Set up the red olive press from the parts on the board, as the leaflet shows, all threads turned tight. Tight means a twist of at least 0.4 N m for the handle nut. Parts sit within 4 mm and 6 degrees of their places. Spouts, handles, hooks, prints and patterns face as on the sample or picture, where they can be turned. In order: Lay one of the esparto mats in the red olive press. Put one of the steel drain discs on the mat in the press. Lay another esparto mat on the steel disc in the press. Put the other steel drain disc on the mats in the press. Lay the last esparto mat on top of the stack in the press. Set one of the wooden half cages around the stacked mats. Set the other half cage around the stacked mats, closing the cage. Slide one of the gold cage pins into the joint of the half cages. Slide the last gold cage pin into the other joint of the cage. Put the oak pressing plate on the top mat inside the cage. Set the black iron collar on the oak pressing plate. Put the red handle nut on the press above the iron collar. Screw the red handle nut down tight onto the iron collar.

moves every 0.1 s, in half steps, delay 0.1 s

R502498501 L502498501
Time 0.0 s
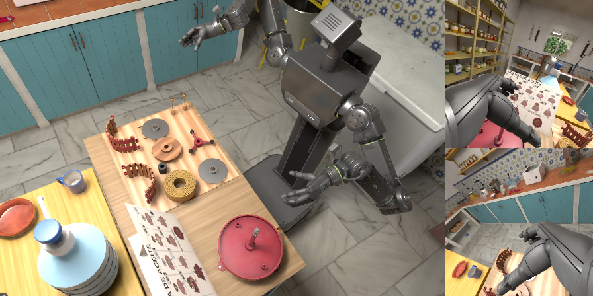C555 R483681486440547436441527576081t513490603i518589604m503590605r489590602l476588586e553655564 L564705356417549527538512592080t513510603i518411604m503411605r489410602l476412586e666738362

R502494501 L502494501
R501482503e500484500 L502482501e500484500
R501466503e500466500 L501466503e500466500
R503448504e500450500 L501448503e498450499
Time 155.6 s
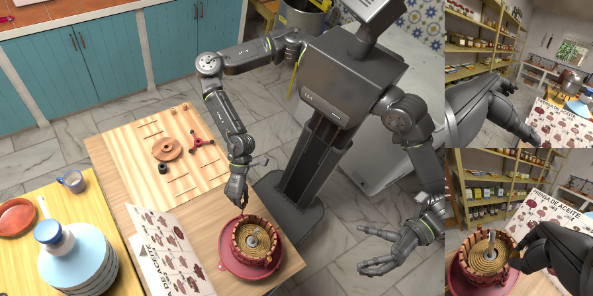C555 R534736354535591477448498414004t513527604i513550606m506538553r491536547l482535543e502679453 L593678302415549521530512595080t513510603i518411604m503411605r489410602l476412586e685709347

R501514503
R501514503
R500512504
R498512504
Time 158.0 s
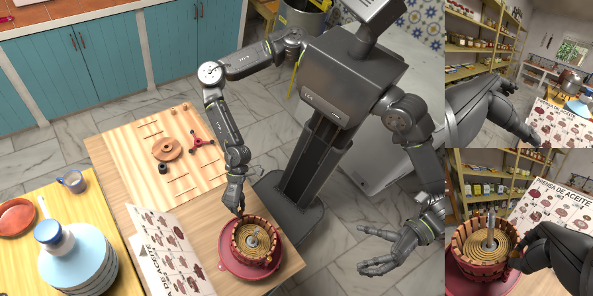C555 R533751354535591477449498414004t513527604i513550606m506538553r491536547l482535543e505688452 L593678302415549521530512595080t513510603i518411604m503411605r489410602l476412586e685709347

R499512502t501519493
R501512503
R501512503
R500512504
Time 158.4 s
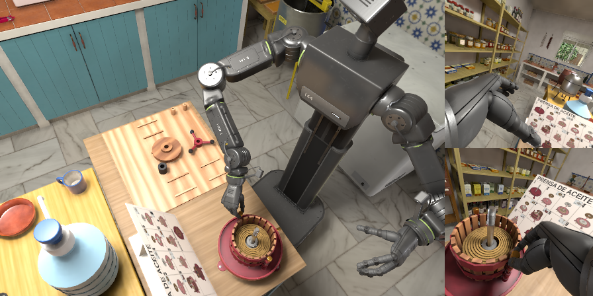C555 R533753354535591477449498414004t513527604i513550606m506538553r491536547l482535543e505689451 L593678302415549521530512595080t513510603i518411604m503411605r489410602l476412586e685709347

R500512504
R502512505e502502494
R503512503
hold
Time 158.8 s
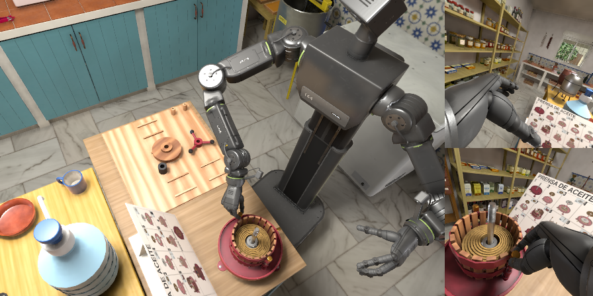C555 R533755354535591477449498414004t513527604i513550606m506538553r491536547l482535543e506691451 L593678302415549521530512595080t513510603i518411604m503411605r489410602l476412586e685709347

hold
R499498502
hold
hold
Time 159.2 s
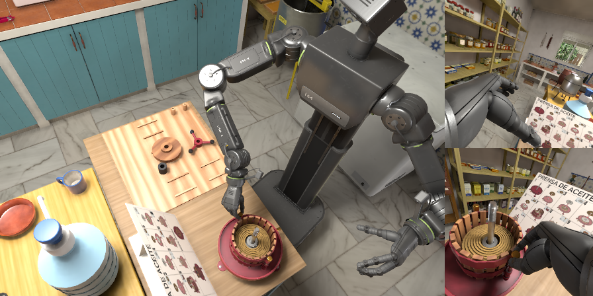C555 R533755354535591477448498414004t513527604i513550606m506538553r491536547l482535543e506690451 L593678302415549521530512595080t513510603i518411604m503411605r489410602l476412586e685709347

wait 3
R500498504t502512496i502488496
R500496504t500503499i500497499
Rt500499500i500501500
Rt500499500i500501500
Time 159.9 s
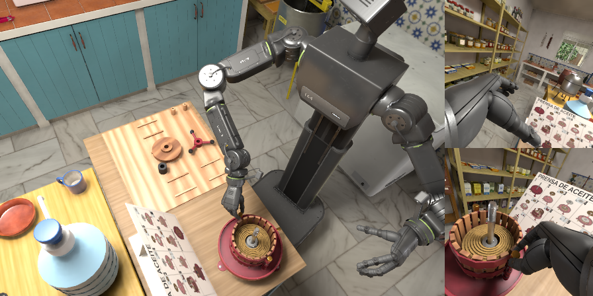C555 R533755354535591477449498414005t513527604i513551606m506538553r491536547l482535543e506690451 L593678302415549521530512595080t513510603i518411604m503411605r489410602l476412586e685709347

Rt500498500i500501500
Rt500498500i500502500
Rt500495500i499505500m500500502r500500501l500500501
Rt500497500m500499504r500498505l501497503
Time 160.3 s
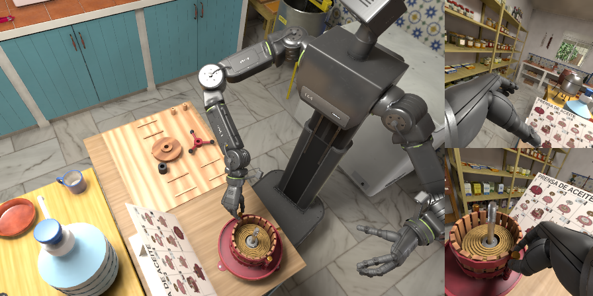C555 R533755354535591477449498414009t512524605i513553606m506538553r491536547l482535543e506690451 L593678302415549521530512595080t513510603i518411604m503411605r489410602l476412586e685709347

Rm500500505r500499503l500499504
R501496503i500500499m500500503r500498505l501498503
R501484503t500495500i500505499m499498504r500499504l500500504
R498470506t500489500i500510500m499499503r500499504
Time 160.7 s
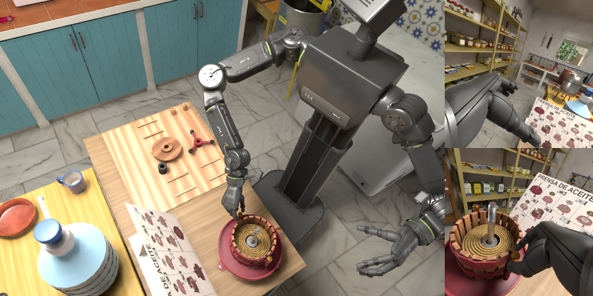C555 R533755354535591477449498414013t512522605i513557605m506537558r491534552l482533547e506690451 L593678302415549521530512595080t513510603i518411604m503411605r489410602l476412586e685709347

R483462525498508499500t500484500i500516500m500499503r500500502
R467464549498518499500t500485500i500515500r500500501l500500501
R445482579497530497500m500501502
R430500599497538497500l501500501e486514607
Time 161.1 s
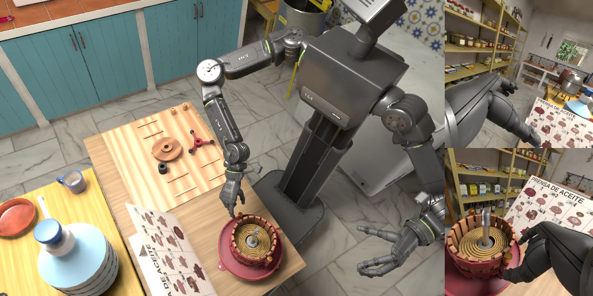C555 R530750358534591475444498417037t512505605i512574605m506536561r492534555l482533549e504688455 L593678302415549521530512595080t513510603i518411604m503411605r489410602l476412586e685709347

R421516612496544498500t500498500e492516612
R418524618496546498500
R418526618496548498500
R418526618496548498500
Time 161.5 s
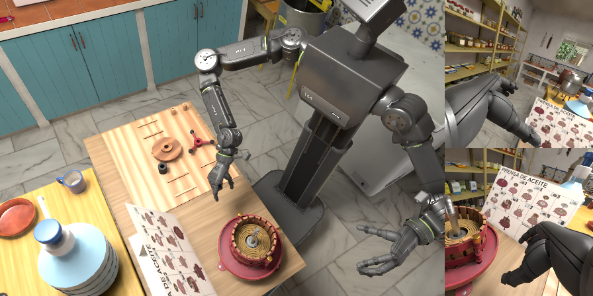C555 R517752375528590465426497433042t512502605i512576605m505537562r492534555l482533550e502690472 L593678302415549521530512595080t513510603i518411604m503411605r489410602l476412586e685709347

R418526618496548498500e515502604
R416526619496546498500e517496598
R416528619496546498500e519490590
R416526617496546498500e521488585
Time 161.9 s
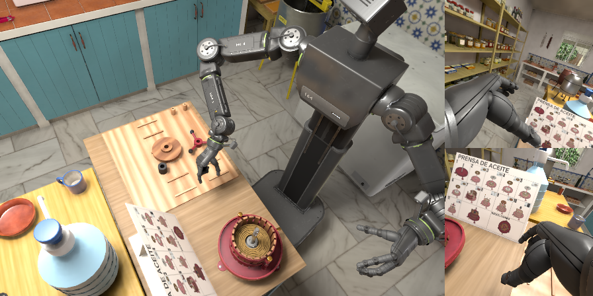C555 R504756393519588457411497454042t512502605i512576605m505537562r492534555l482533550e504691490 L593678302415549521530512595080t513510603i518411604m503411605r489410602l476412586e685709347

R416526617496548498500e521486574
R418526618496548498500e522484568
R419526616496548498500e520482560
R419526616496548498500
